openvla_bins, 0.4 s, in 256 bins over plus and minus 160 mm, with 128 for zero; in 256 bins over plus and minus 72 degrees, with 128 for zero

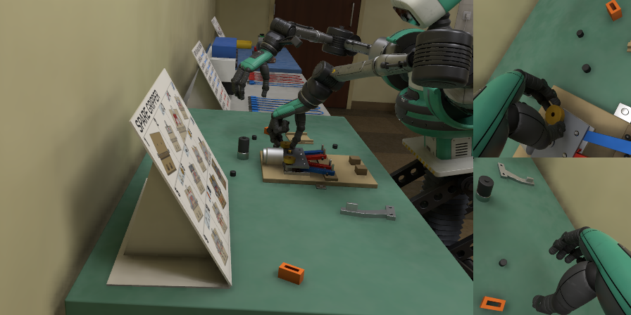R 50 -196 1461, -5 93 36, -86 14 -48, 67, tips 15 6 125, 21 88 126, 4 88 126, -12 88 122, -28 90 109. L 134 -39 1266, -5 94 33, 84 22 -49, 22, tips 16 -29 124, 24 -66 125, 6 -67 125, -9 -41 58, -21 -41 53. Base. Camera 446, 5 -94 -35

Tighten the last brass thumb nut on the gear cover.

128 128 128 128 128 128 176 128 128 128 128 128 128 128 128 128 128 128 128 128 128 128 128 128 128 125 183 149 20 128 128 128 128 128 128 128 128 128 127 127 127 128 128 128 128 128 128
